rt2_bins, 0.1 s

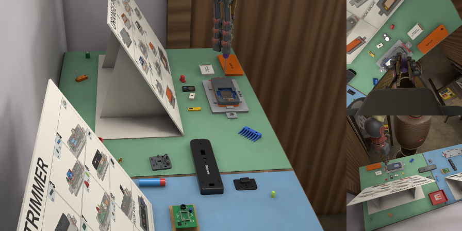R 339 -447 921, -1 1 -100, -81 -59 0, 14. Base. Camera 839 572 1418, -29 -80 -53, -94 33 2

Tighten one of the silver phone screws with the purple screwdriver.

0 127 128 128 127 128 86 245 128 128 128
